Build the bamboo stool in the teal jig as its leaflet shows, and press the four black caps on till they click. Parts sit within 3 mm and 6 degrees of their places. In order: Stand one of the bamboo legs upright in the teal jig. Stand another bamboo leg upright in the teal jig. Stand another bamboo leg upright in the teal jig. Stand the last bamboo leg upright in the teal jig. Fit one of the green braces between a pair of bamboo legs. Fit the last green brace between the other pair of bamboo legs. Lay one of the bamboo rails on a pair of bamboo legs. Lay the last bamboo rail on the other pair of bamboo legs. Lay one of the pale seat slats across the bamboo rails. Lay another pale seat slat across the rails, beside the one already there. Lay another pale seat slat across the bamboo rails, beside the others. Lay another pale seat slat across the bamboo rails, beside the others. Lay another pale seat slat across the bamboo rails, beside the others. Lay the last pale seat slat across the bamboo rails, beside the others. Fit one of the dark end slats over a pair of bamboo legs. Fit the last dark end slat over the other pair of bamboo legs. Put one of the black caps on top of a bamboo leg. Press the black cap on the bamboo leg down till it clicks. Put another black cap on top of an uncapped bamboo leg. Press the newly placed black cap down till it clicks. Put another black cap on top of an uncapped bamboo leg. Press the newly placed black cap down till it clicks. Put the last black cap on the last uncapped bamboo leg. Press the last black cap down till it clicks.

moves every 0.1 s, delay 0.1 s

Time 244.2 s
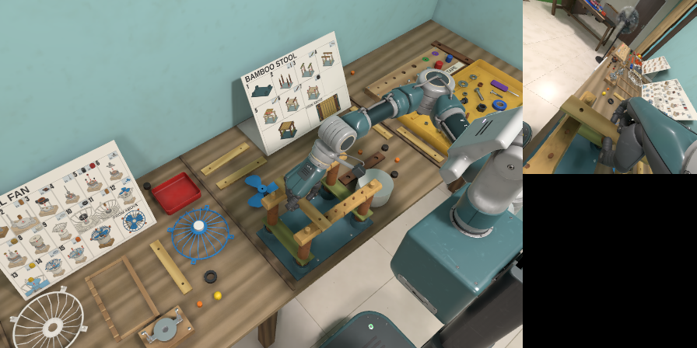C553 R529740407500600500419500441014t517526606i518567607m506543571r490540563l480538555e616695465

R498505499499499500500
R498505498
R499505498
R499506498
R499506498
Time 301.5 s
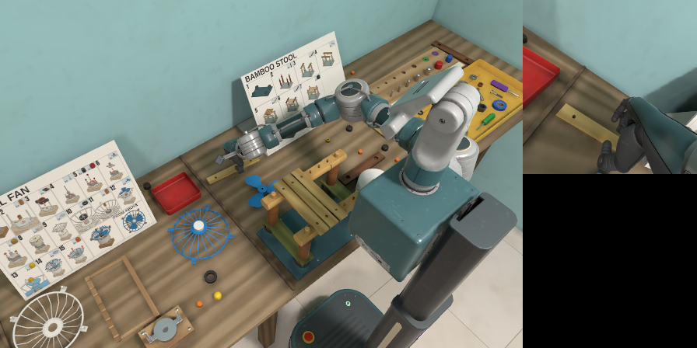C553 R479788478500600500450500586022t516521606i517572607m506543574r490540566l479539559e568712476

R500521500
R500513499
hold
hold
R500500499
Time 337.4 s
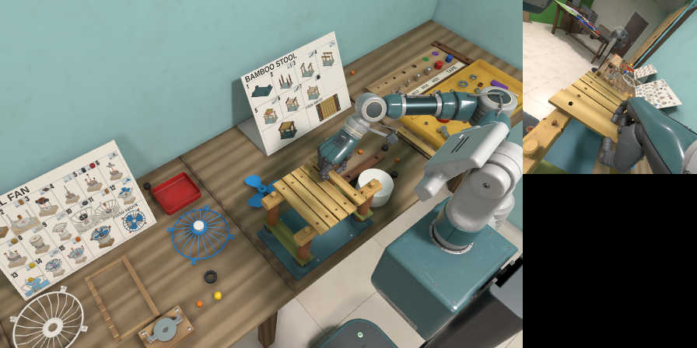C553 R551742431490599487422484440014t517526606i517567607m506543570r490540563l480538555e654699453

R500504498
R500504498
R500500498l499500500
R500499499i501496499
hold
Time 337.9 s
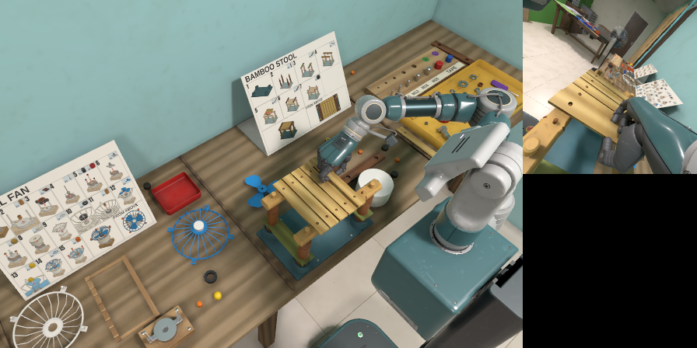C553 R551744431490599487422484440014t517526606i517567607m506543570r490540563l479538555e654699452

hold
hold
Ri500496499
hold
Rt500501500i500498500
Rt500499500i501500500
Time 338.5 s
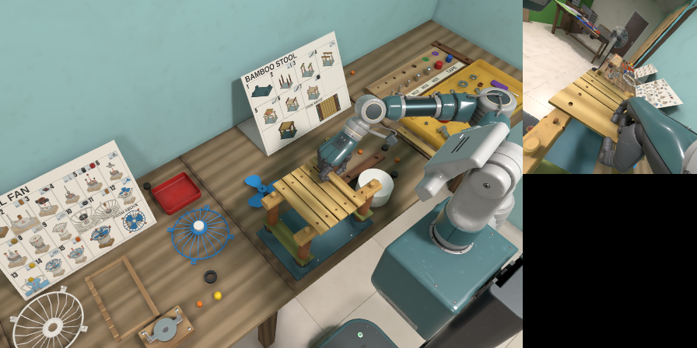C553 R551744431490599487422484440014t517526606i517568607m506543570r490540563l479538555e654699452

Ri500501500
Rt500498500i500502500
Rt500497500i500503500
hold
Ri500502500
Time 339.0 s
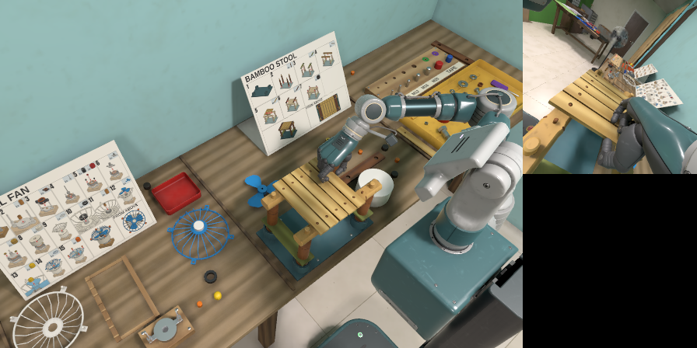C553 R551744431490599487422484440018t517523606i518570607m506543570r490540563l479538555e654699452

hold
Ri499501500
hold
hold
Ri500501500
hold
hold
R500501498i500499500
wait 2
R500495499t499499500i500501501e499493500
R500489499t498493501i499508502m500500502r500500501l500500501e499491500
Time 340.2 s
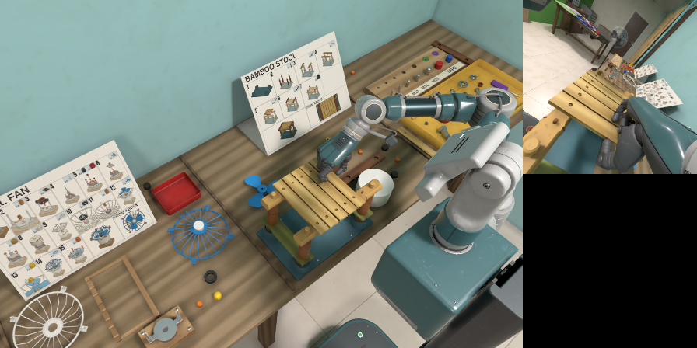C553 R551744431490599487422484440020t517522606i517571607m506543570r490540563l479538555e654699452

R499481497500502499500t498488509i499513510m500500503r500500502l500501503e500491500
R499475496500504498500t499486514i499513516m500500503l501500503
R497471495501508498500t499488514m500500502r500500502
R496470493501511497500m500500502l501500502
R496473492501514495500i500502502r500500501
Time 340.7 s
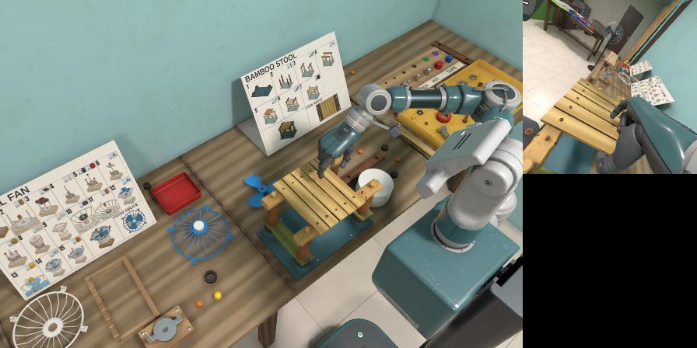C553 R551730430492599488415487449045t515505622i516587623m506543574r490540565l479538558e654693453

R495477491501517494500t500500501l500501501
R494479490501518494500t500500501
R494480489501518494500l500501501
R494481489501519494500
R494483487501519494500
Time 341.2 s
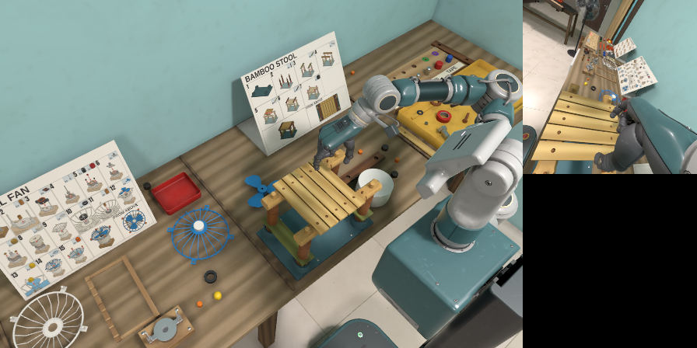C553 R548720426499600491403497476047t515505624i515589624m506543574r490540566l479539559e651686453

R492487485501518494500e485478502
R490490483501518494500
R489492481501519494500
R489493480501518495500
R490495482501516495500
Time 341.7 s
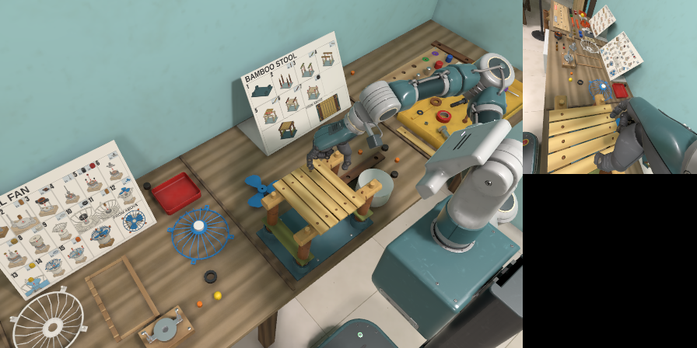C553 R544714418507599492401508510047t515505624i515589624m506543574r490540566l479539560e640674455

R492496484501514496500
R494497488500510497500
R497498492500506498500
R498498496500503499500
hold
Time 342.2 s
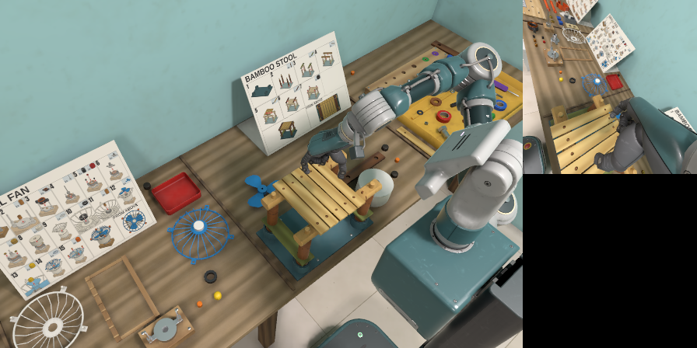C553 R541712412512599491405514529047t515505624i515589624m506543574r490540566l479539560e629666454

R500500498
hold
hold
B500498501
B500495501
B500491502
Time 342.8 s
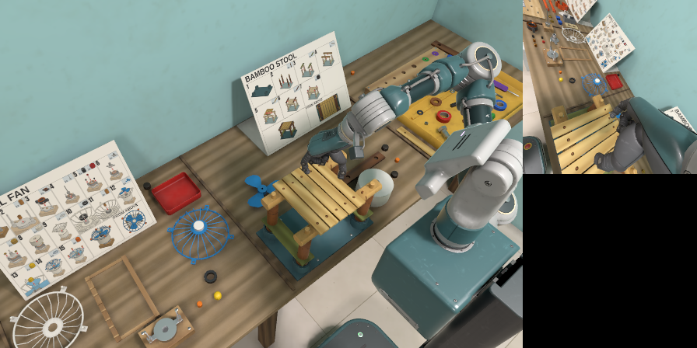C553 R541712412512599491405514529047t515505624i515589624m506543574r490540566l479539560e628666454

B500487504
B500483505
B500480506
B500477506
B500473508
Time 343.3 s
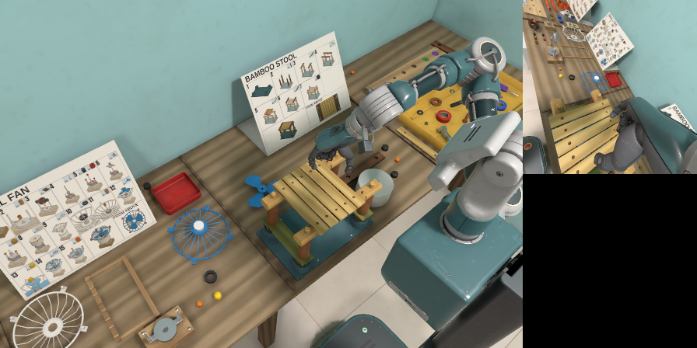C553 R546712417512599491405514528047t515505624i515589624m506543574r490540566l479539560e633666459

B500470509
B500467510
B501464510
B501461511
B501458512
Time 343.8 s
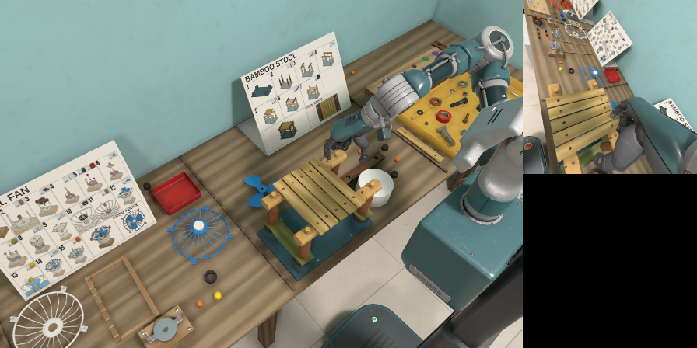C553 R557712426512599491404514524047t515505624i515589624m506543574r490540566l479539560e642666471

B500455513
B500453513
B500451514
B501450514
B501448515
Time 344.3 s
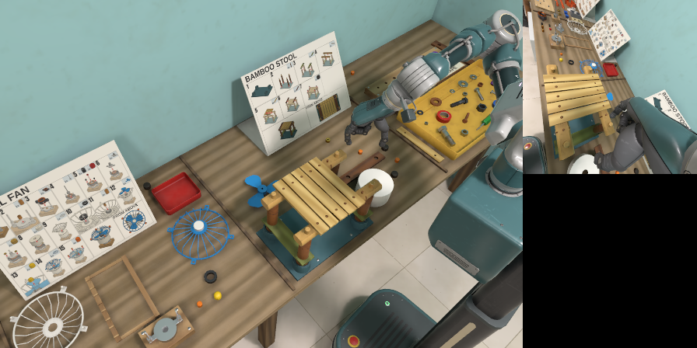C553 R572712439512599492403514519047t515505624i515589624m506543574r490540566l479539560e654666488

B501446515
B501444516
B501444516
B501443517
B500442517
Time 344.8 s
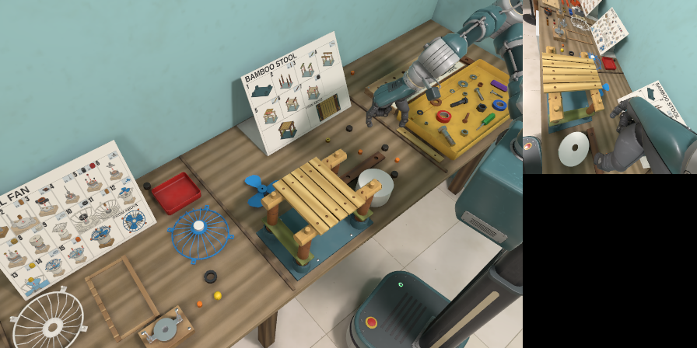C553 R589712457513599492402514514047t515505624i515589624m506543574r490540566l479539560e667666510

B500442517
B501442516
B501442516
B501442517
B501442517
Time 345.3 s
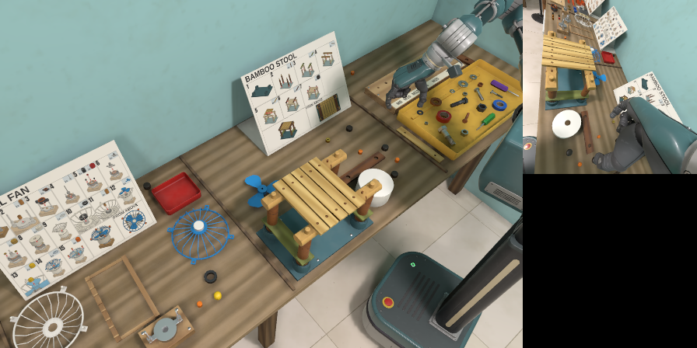C553 R606712476513599493401514507047t515505624i515589624m506543574r490540566l479539560e681666533

B501443516
B501445516
B501446515
B500447515
B500449515
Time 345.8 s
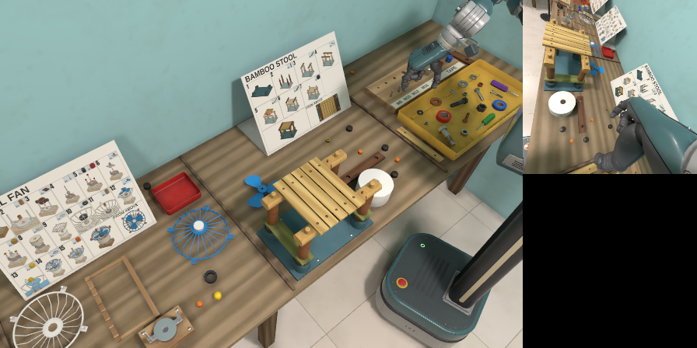C553 R621712495514599494401514501047t515505624i515589624m506543574r490540566l479539560e692666557

B501451514
B501453513
B500456513
B500458512
B500461511
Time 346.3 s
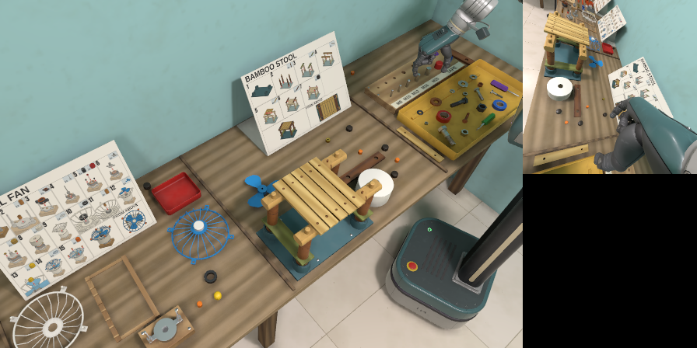C553 R632712512514599495401514496047t515505624i515589624m506543574r490540566l479539560e700666578

B501464510
B501467510
B500469509
B500473508
B500476507
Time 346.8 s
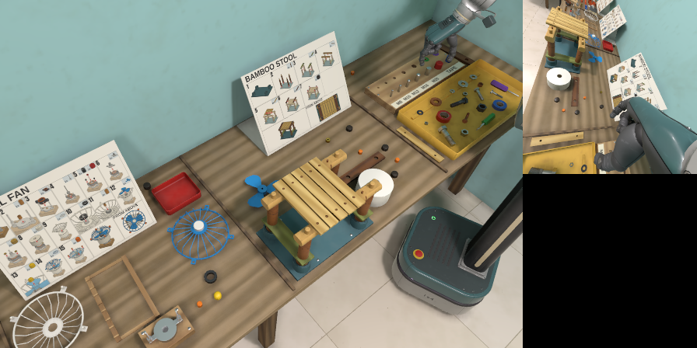C553 R640712525514599495401514493047t515505624i515589624m506543574r490540566l479539560e706665594

B500480506
B500483505
B500487503
B500491502
B500495502
